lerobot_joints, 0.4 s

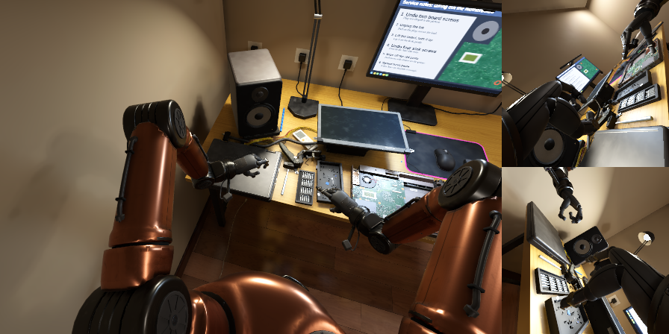R joints 14 69 -14 106 -66 -69 -13, 495 -109 110, 47 39 -79, 43 68 59, 56, tips 13 -7 104, 13 86 105, 5 36 62, -8 33 56. L joints 16 68 -12 97 -73 -69 6, 532 118 135, 42 -51 -75, -47 58 -66, 10, tips 14 -23 90, 14 -56 92, 5 -36 63, -9 -34 56. Torso joints 206. Camera 50 20 836, 56 16 -81, 28 -96 0
{"right_j1.pos": 14.3, "right_j2.pos": 68.6, "right_j3.pos": -13.6, "right_j4.pos": 106.4, "right_j5.pos": -66.3, "right_j6.pos": -68.5, "right_j7.pos": -13.0, "right_grip.pos": 69, "right_thumb_x.pos": 12.7, "right_thumb_y.pos": -7.2, "right_thumb_z.pos": 104.2, "right_index_x.pos": 12.9, "right_index_y.pos": 85.5, "right_index_z.pos": 105.0, "right_middle_x.pos": 5.0, "right_middle_y.pos": 36.5, "right_middle_z.pos": 62.0, "right_ring_x.pos": -8.4, "right_ring_y.pos": 33.4, "right_ring_z.pos": 55.8, "left_j1.pos": 16.1, "left_j2.pos": 68.5, "left_j3.pos": -12.4, "left_j4.pos": 96.8, "left_j5.pos": -73.5, "left_j6.pos": -69.1, "left_j7.pos": 5.8, "left_grip.pos": 13, "left_thumb_x.pos": 14.1, "left_thumb_y.pos": -23.1, "left_thumb_z.pos": 90.2, "left_index_x.pos": 14.4, "left_index_y.pos": -55.9, "left_index_z.pos": 91.6, "left_middle_x.pos": 5.1, "left_middle_y.pos": -36.4, "left_middle_z.pos": 62.6, "left_ring_x.pos": -8.6, "left_ring_y.pos": -33.6, "left_ring_z.pos": 55.8, "t1.pos": 206.2}

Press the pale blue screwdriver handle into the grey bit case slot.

{"right_j1.pos": 6.9, "right_j2.pos": 74.1, "right_j3.pos": -15.5, "right_j4.pos": 105.9, "right_j5.pos": -57.6, "right_j6.pos": -66.1, "right_j7.pos": -40.1, "right_grip.pos": 69, "right_thumb_x.pos": 12.8, "right_thumb_y.pos": -6.7, "right_thumb_z.pos": 104.6, "right_index_x.pos": 13.0, "right_index_y.pos": 85.9, "right_index_z.pos": 105.3, "right_middle_x.pos": 5.0, "right_middle_y.pos": 36.5, "right_middle_z.pos": 62.1, "right_ring_x.pos": -8.4, "right_ring_y.pos": 33.3, "right_ring_z.pos": 55.8, "left_j1.pos": 5.3, "left_j2.pos": 75.0, "left_j3.pos": -15.7, "left_j4.pos": 86.8, "left_j5.pos": -73.9, "left_j6.pos": -55.3, "left_j7.pos": -3.2, "left_grip.pos": 13, "left_thumb_x.pos": 14.2, "left_thumb_y.pos": -22.9, "left_thumb_z.pos": 90.3, "left_index_x.pos": 14.1, "left_index_y.pos": -56.0, "left_index_z.pos": 91.6, "left_middle_x.pos": 5.1, "left_middle_y.pos": -36.4, "left_middle_z.pos": 62.8, "left_ring_x.pos": -8.6, "left_ring_y.pos": -33.6, "left_ring_z.pos": 55.9, "t1.pos": 206.2}
